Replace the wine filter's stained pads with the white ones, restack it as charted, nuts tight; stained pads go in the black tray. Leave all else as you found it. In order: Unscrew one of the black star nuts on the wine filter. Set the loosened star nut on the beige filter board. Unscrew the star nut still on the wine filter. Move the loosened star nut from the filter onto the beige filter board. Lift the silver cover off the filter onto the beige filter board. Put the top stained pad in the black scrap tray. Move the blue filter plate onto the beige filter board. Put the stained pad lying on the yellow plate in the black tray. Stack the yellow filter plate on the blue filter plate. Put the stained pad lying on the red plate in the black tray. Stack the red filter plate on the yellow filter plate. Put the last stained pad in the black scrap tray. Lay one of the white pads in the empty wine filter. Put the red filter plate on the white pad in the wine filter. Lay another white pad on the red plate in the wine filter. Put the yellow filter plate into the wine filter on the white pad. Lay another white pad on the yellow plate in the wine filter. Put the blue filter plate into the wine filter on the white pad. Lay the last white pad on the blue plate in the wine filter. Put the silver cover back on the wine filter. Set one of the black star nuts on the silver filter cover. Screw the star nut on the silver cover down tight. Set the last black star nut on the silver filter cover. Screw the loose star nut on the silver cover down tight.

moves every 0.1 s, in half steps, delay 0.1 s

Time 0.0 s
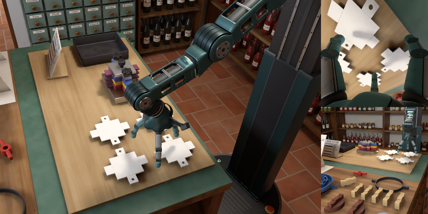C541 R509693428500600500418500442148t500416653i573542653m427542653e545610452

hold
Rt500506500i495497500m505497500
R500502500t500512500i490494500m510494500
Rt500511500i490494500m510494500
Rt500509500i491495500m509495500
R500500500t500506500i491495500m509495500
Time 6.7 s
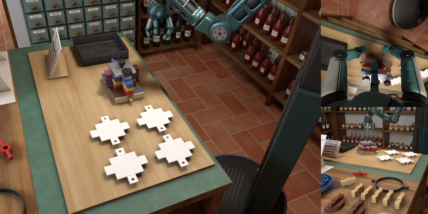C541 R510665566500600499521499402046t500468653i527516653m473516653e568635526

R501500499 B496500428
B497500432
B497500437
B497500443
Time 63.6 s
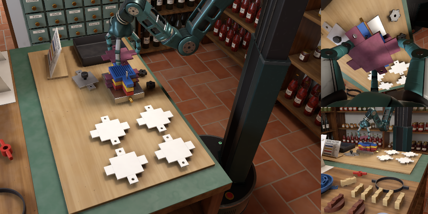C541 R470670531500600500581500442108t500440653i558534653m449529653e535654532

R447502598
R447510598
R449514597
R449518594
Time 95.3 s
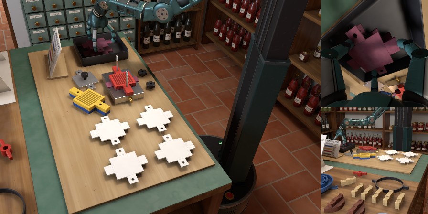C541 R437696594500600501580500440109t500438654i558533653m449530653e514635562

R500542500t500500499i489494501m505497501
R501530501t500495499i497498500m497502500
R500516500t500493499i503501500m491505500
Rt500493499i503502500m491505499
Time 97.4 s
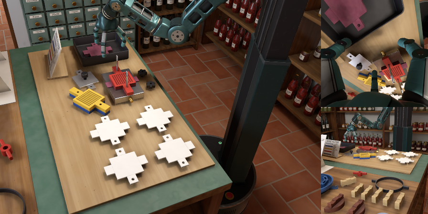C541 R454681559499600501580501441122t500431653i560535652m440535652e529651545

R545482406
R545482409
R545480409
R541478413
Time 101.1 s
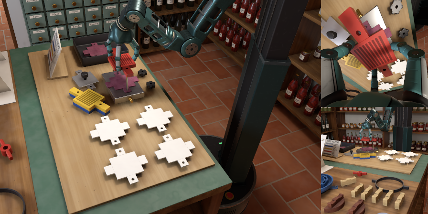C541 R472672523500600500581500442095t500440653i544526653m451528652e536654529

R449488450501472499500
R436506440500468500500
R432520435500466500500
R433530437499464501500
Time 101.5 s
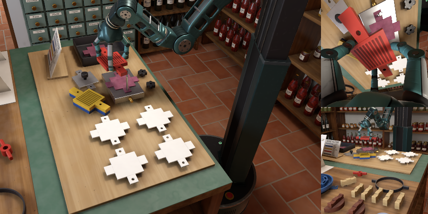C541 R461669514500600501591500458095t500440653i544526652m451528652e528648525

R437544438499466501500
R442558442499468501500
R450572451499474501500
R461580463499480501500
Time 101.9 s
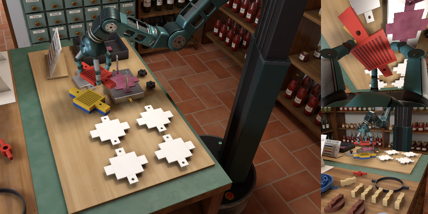C541 R448678500501600501598499482095t500440653i544526652m451528652e522642520

R478572477497488503500
R490556490497494503500
R499530496
R500510500
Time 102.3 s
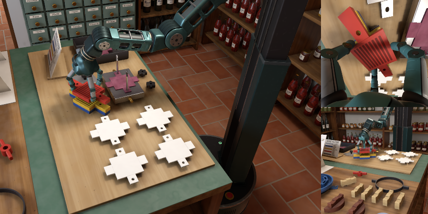C541 R442693495501600500600499492095t500440653i544526652m451528652e520640519

hold
hold
R499510499t500510500i487494499m517490499
R500522497t500503500i496498500m506496500
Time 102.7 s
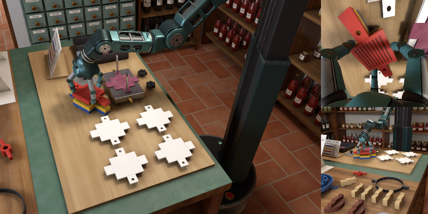C541 R442695495500600500600500492095t500440653i544526652m451528652e520640519

R500516497t500499500i501500500m499500500
Rt500499500i501501500
Rt500498500i502501500m499501500
Rt500498500i502501500m498501500
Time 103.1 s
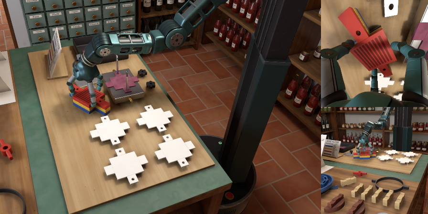C541 R442698494500600500600500492099t500437653i546526653m449529652e520640519

R501500501t500495500i506503500m495503500
Rt500491500i513508500m491505500
Rt500494500
Rt500498500
hold
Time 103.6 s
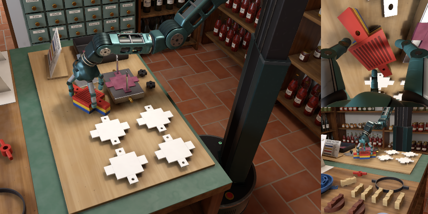C541 R442698494500600500600500492119t500429653i557533653m442534653e520640519

hold
R500476500t500498499i503502500m497502500
R504454504501502501500t500492499i508505500m492504500
R521444519501510501500t500490500i509505500m491505500
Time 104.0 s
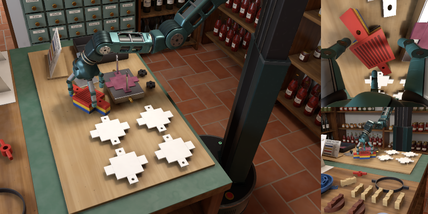C541 R442694495500600500600500492125t500429653i561535653m439535653e520640519

R542448537500518500500t500493500
R557452553499526499500
R565454562500532497500
R571458568501536499500
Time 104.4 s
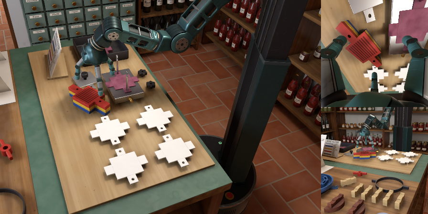C541 R451683503499600500597501477143t500420653i569540653m431540652e526646522

R571462568501536499500
R572466566500536497500
R570468563500534497500
R557474553501528499500
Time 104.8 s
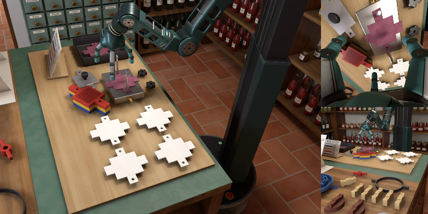C541 R467675517499600500588501453143t500420652i569540653m431540652e534653527

R542482540501520499500
R521492522501512496500
hold
R500500500
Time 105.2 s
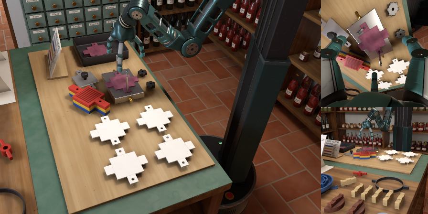C541 R474671524500600500581500442143t500420652i569540653m431540652e538655530

hold
hold
hold
hold
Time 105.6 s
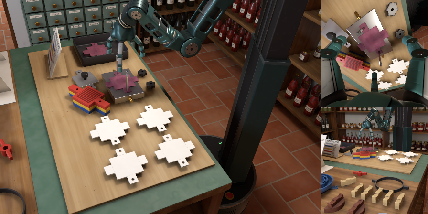C541 R474672524500600500581500442143t500420652i569540653m431540652e537655530

hold
hold
R499524501497500508500
R499552501494500514500
R501572501493498515500
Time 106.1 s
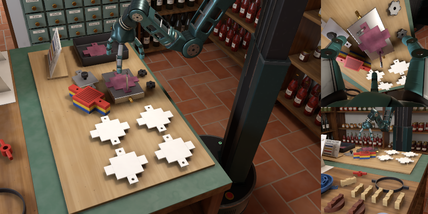C541 R474675524497600499581502442143t500420652i569540653m431540652e539656530

R500580500493498515500
R499582499496500510500
R497576500499500504500
R497558500
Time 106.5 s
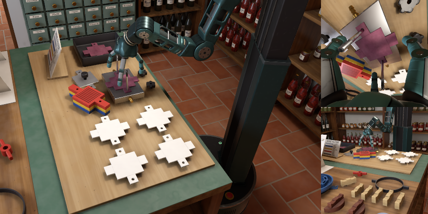C541 R473692524489599495581506442143t500420652i569540653m431540652e551661534

R500540500
R500518500
hold
hold
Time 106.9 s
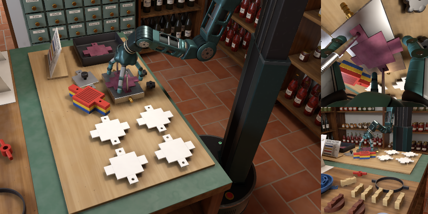C541 R473699524488599495581507442143t500420652i569540653m431540652e555662535

Rt500503500i498499500m502499500
Rt500509500i493496500m507496500
Rt500507500i498499500m502499500
Rt500503501i495497502m505497502
Rt500497500i499500500m501499500
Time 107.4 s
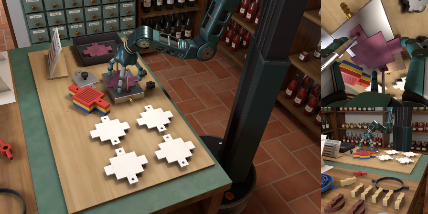C541 R473699524488599495581507442131t500428653i564537653m436537653e555662535

Rt500500499i498499499m503498499
Rt500502499
Rt500504499i498499499m503498499
Rt500501501i499499501m502499501
Rt500504502i493496502m507496502
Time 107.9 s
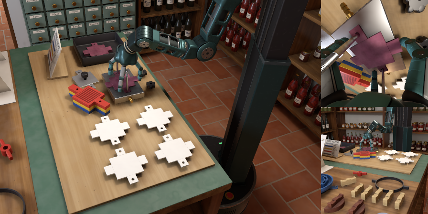C541 R473699524488599495581507442126t500429652i563536652m439535652e555662535

Rt500508502i488493502m511493502
Rt500509501i486492502m513493501
Rt500508500i485492501m511494500
Rt500495498i500500499m492505498
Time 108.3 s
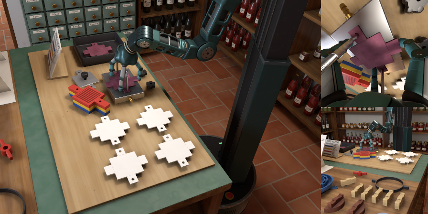C541 R473699524488599495581507442112t500436654i560534653m448530654e555662536

R496500499501500499500m489507498
R493498498506500489500t500493499m488507498
R494496497510500479500m496503499
R494492497512500475500
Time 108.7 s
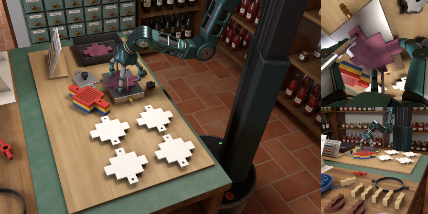C541 R473699524492600497582505442122t500432652i561535652m440535652e553662535

R494492497512500472500i498499500m502499500
R494492497512500472500
R494494497512500475500i497498500
R496496499507500485500
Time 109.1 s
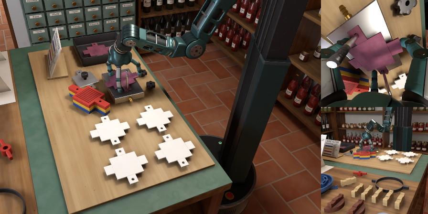C541 R473698524512599505581494442124t500431653i562536652m440535652e541657531

Ri495497501
Ri494496501m501500501
Rt500502500i496497501m504498501
Rt500508500i497498501m506497501
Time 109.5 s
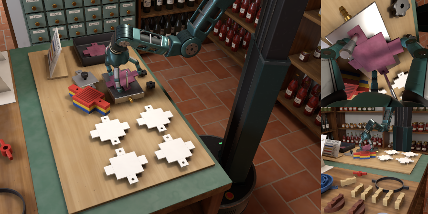C541 R473697524518598509581490442124t500431653i563536651m440535652e537655529

Rt500511500i498499501m509495500
Rt500501501i492496502m504498501
Rt500501501i486492502m507496501
Rt500503501i482489502m510494501
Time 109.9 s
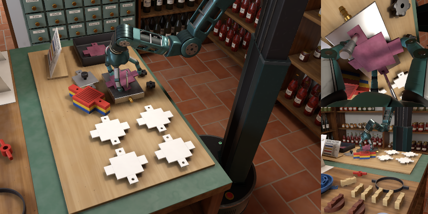C541 R473697524518598508581490442114t500439653i563536652m446531652e537655529

R499500499500500503500
R497490500496500510500
R497478500491500520500
R500470500490500524500
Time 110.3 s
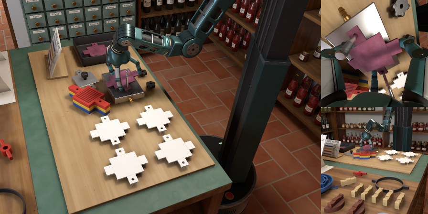C541 R473696524515599507581492442109t500440654i559534653m449529653e539656530

R500468500490500524500
R497480500493500515500
R497492500t500503500i487492501
R496498499
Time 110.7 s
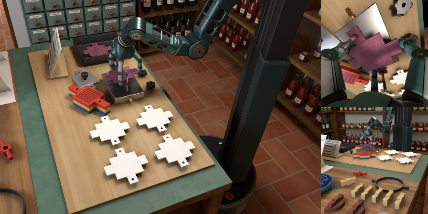C541 R473691524500600501582500443108t500440654i558534653m449530653e545659532

hold
R496496499m507495500
R496484499m507495500
R496468499m507495500
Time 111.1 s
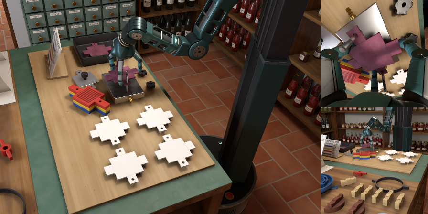C541 R473691524500600500582500443108t500440654i558534653m449530653e545659532

R496450499m507495500
R496438499m507495500
R496434499m507495500
R494438503t500504500i482490500m511494499
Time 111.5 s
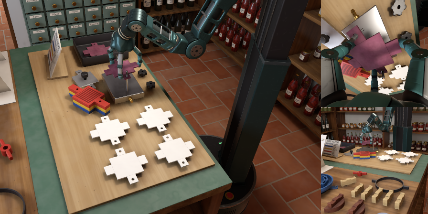C541 R473682524500600501582500443106t500440654i558533653m450529653e542657531

R481452524t500509499i481489499m508495499
R468470550i485491499m507496499
R472488552t500499499i504503500m493504500
R487496529
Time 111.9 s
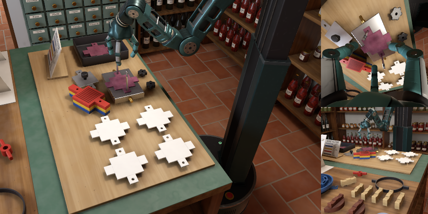C541 R470672529500600500582500443078t500449653i540523652m461522652e535654532

Rt500496500
R503498497
hold
hold
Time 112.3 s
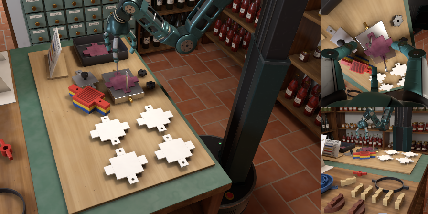C541 R468671533500600500582500443093t500445653i547527653m453527653e534654533

hold
R504488496t500498500i502501500m498501500
R510478487t500492500i507504500m493504500
R519486473t500487500i512507500m488507500
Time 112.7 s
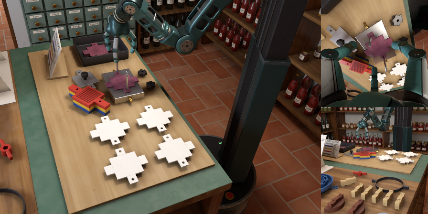C541 R469670533500600500582500443094t500445653i548528653m452527653e534653533

R525504465t500483500i515509500m485509500
R522516468t500484500i516509500m484509500
R516518476i510506499
R509512489t500493499i505503499
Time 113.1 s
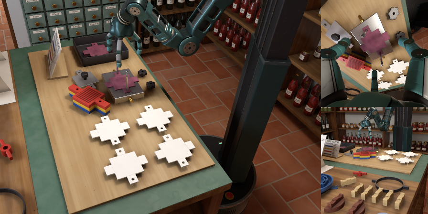C541 R473670526500600501582500443131t500426653i564537653m436537653e536654530

hold
Rt500499500
hold
hold
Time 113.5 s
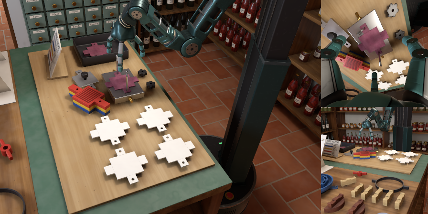C541 R474671525500600500582500443143t500420653i569540652m431540653e538655530

hold
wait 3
R499526499496502507500
R499552499493502513500
R501572499493500515500
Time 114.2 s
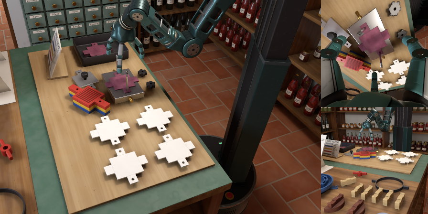C541 R474675525497600498581502442143t500420653i569540652m431540653e539656531

R500582497493500515500
R499582496496502510500
R497574497
R497558497
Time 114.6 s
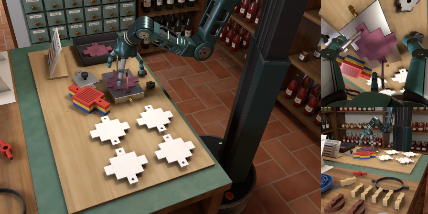C541 R473692524489599495581506441143t500420653i569540652m431540653e551661534

R499540499
R500518500
R501504501
R501500501
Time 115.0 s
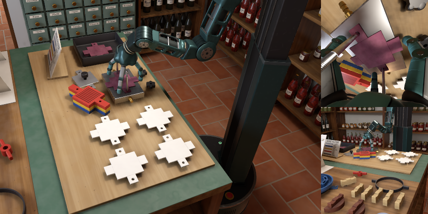C541 R473699524489599495581506441143t500420653i569540652m431540653e554662535

Rt500503500i497499500m502499500
Rt500509500i493496500m506496500
Rt500508500i496498500m505497500
Rt500503500i495497501m504498501
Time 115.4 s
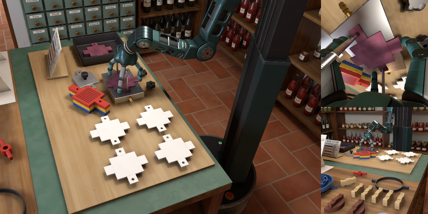C541 R473699524488599495581506441132t500426653i564537653m435538653e554662535

Rt500505501i490494502m509495502
Rt500508501i486492502m513493502
Rt500508501
Rt500507500i486492501m509495500
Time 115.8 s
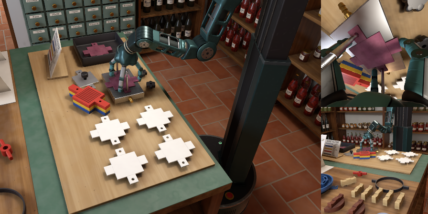C541 R473699524489599495581506441117t500434654i560535653m444532655e554662535

Rt500506500i486492501m508496500
Rt500506500i485492501m507496500
R494500497501500499500t500492499i501501499m492505498
R492498497504500490500t500490498m489506497
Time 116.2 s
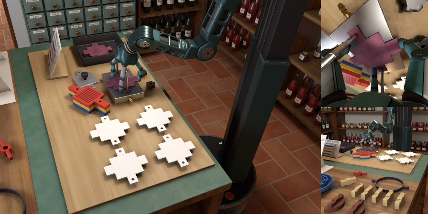C541 R474699524489599495581506441108t500440654i559534653m449530654e555662535

R490496496510500479500t500490498m488507497
R492492497513500473500t500497499m496502499
R494492497513500473500
R494492497513500473500t500501500i497498500m502499500
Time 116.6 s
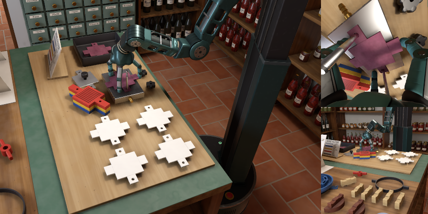C541 R473698524504600502581498441126t500430652i562536652m438536652e547659533

R494494497512500475500i496498500m502499500
R496496499506500483500i495497501m502499501
Ri494497501
Ri493496502
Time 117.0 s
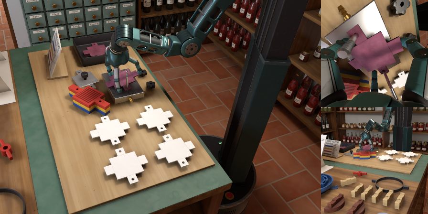C541 R473697524518598508580490441125t500431652i563537651m440535652e537655529

Rt500502500i495497501m503498500
Rt500508501i497498501m508495500
Rt500505501i496498501m501499500
Ri491495502m504498501
